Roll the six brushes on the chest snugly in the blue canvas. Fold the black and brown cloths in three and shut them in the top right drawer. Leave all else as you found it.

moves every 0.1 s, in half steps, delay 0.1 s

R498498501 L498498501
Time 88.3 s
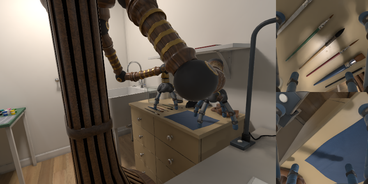C510 R596576428500600500450500587196t500390679i609500679m500609679r391500679e537511342 L552578519500600500550500413195t500610679i610500679m500390679r390500679e461519568

Li503500499r497500499
Li513500495r487500495
Li523500489r477500489
Li529500483r471500483
Li523500484r477500484
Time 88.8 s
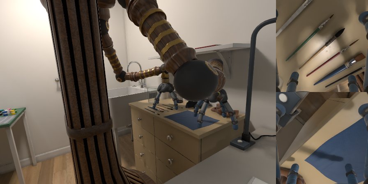C510 R596576428500600500450500587196t500390679i609500679m500609679r391500679e537511342 L552578519500600500550500413195t500610679i632500669m500390679r368500669e461519568

Li513500490r487500490
Li506500495r494500495
Li505500496r495500496
Li503500497m500501500r497500497
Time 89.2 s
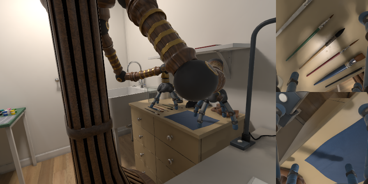C510 R596576428500600500450500587196t500390679i609500679m500609679r391500679e537511342 L552578519500600500550500413195t500610679i645500658m500390679r355500658e461519568

R499496498 L496498499t500494500m500506500r499500499
R498492493 L494496498500504500500t500488500m500512500
R498488491 L494492498500506500500t500488500m500512500
R499484489 L492488498500506500500t500491500m500511500
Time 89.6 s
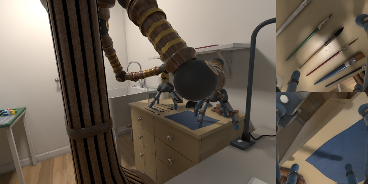C510 R597575427500600500450500587196t500390679i609500679m500609679r391500679e537510341 L551577519500600500548500412174t500597679i646500657m500403679r354500658e461518569

R498482485 L490488497500508500500t500494500m500511500
R499480481 L490486497500510500500t500495500m500511500
R500478479 L490484497500510500500t500495500m500511500
R500476477 L489484495500512500500t500493500m500511500
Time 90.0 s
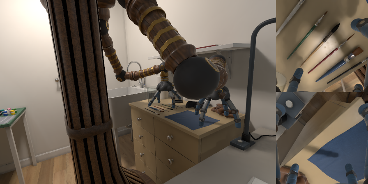C510 R597571422500600500450500587196t500390679i609500679m500609679r391500679e536509338 L550574518500600500541500409154t500590679i646500657m500416679r354500658e461517570

R499476475 L487484494498514499500t500492500m500511500
R498476470 L487482494498514499500t500492500m500511500
R498478470 L487484496500514500500t500492500m500512500e508486517
R498482470 L487486494500516500500t500492500m500512500
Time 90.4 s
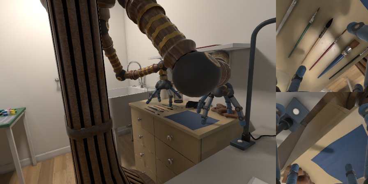C510 R597566416500600500450500587196t500390679i609500679m500609679r391500679e534506334 L547571517500600500530500405130t500580679i646500657m500430679r354500658e461515573

R499486468 L487490494500518500500t500492500m500512500
R499490468 L485494494500518500500t500492500m500512500
R499490468 L485496494500518500500t500492500m500512500
R499492468 L485496494500520500500t500489500m500512500
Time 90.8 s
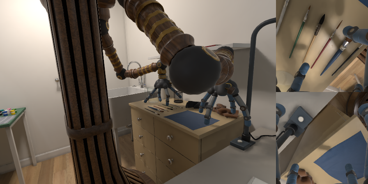C510 R598564409500600500450500587196t500390679i609500679m500609679r391500679e531503330 L545570515501600500516500401105t500569679i646500657m500444679r354500658e461513576

R497492466 L485496494499520502500t500488500m500513499
R497492466 L485496496499520502500t500488500m500513494
R497492466 L485496494500520500500t500487499m500512489
R496492465 L485496494498518499500t500487500m500511487
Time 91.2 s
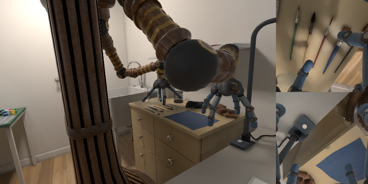C510 R598563401500600500450500587196t500390679i609500679m500609679r391500679e527500325 L542569513500600500501500400073t500553679i646500657m500461671r354500658e462511579

R496492463 L487496494498518499500t500487496m500511490e506484516
R496494463 L487496496500520500500t500488491m500511494
R498496464 L485496494500520500500t500489487m500511497
R496496463 L485496494500518500500t500489488m500510499
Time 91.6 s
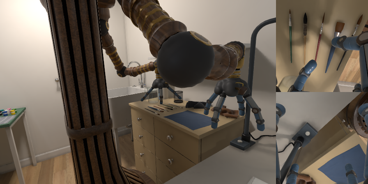C510 R597562393500600500450500586196t500390679i609500679m500609679r391502679e523497321 L539568512500600500486500401044t500537668i646500657m500474663r354500658e462508582

R497494462 L487496496500518500500t500489493m500505500
R497494462 L487498494500520500500t500492497m500505500
R498496464r497495499 L487498494499520502500t500494499m500504500
R496498470 L487498494499520502500t500496500
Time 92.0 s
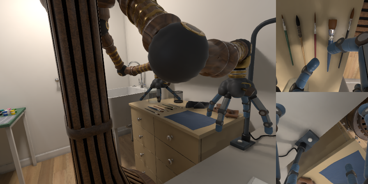C510 R597561385500600500450500586196t500390679i609500679m500609679r390500679e518494318 L537568511500600500471500404027t500527663i646500657m500480663r354500658e464506584

R497498474 L487498496498520499500t500496500
R496498478 L485498496498518499500t500495500
R495496482r500501500 L485498496500518500500t500494500
R496498486 L487498494500520500500t500499499i499500501m500502499e513484512
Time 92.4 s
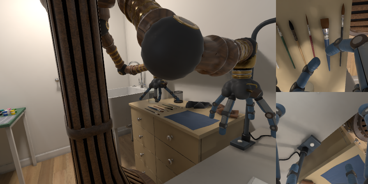C510 R597561381500600500450500587196t500390679i609500679m500609679r390500679e515492316 L535568510500600500459500409021t500521663i646500657m500481663r354500658e464503586

R496498491 L487498494500520500500t500498498i495500504m500505497r503500503e513482512
L485498494500520500500t500498500i500500501m500501500r500500499
L485498494500518500500i501500499m500499501r499500499
L485498494500518500500t500499501r498500498
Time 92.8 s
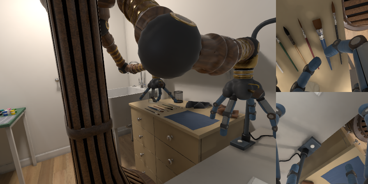C510 R597561379500600500450500587196t500390679i609500679m500609679r390500679e514492315 L532568508500600500446500416016t500519663i645500659m500483662r355500658e466500589

L485498494500520500500
L483500493500520500500
L483500493498520499500
L485500494498518499500
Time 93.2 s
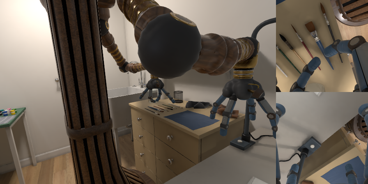C510 R597561379500600500450500587196t500390679i609500679m500609679r390500679e514492315 L529568506500600500433500425017t500519663i646500658m500482663r354500657e467497590

L485504494499518502500
L485508494499518502500
L485508494500516500500
L485508494500516500500
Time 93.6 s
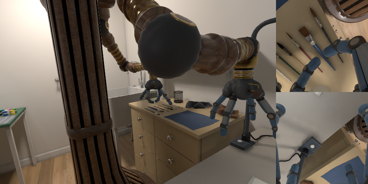C510 R597561379500600500450500587196t500390679i609500679m500609679r390500679e514492315 L527569505500600500424500435017t500519663i646500658m500482663r354500657e469496591

L485510494500514500500e511490505
L489512495500512500500
L488510497500512500500
L488508497500510500500
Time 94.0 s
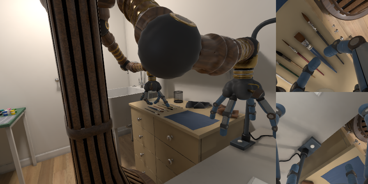C510 R597561379500600500450500587196t500390679i609500679m500609679r390500679e514492315 L524572504500600500418500443017t500519663i646500658m500482663r354500657e471494592

L490508497498510499500
L492508498498508499500
L492506498500506500500
L492504498500506500500
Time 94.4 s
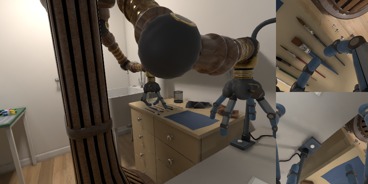C510 R597561379500600500450500587196t500390679i609500679m500609679r390500679e514492315 L523573503500600500414500448017t500519663i646500658m500482663r354500657e471494592

hold
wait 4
R496496501 L496498501
hold
hold
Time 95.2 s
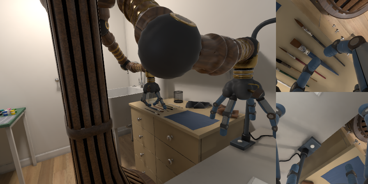C510 R596561379500600500450500587196t500390679i609500679m500609679r390500679e514492315 L522573503500600500414499450017t500519663i646500658m500482663r354500657e471493593

hold
L498504499
L498510499500502500500
L498516501
L498520501500502500500
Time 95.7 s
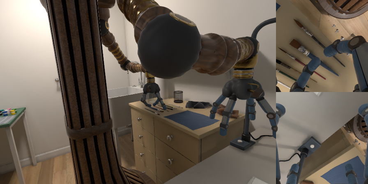C510 R596561379500600500450500587196t500390679i609500679m500609679r390500679e514492315 L522576503499600500413499451017t500519663i646500658m500482663r354500657e471494592

L496520499501502498500
L496522499501504498500
L498522501
L499522502500502500500
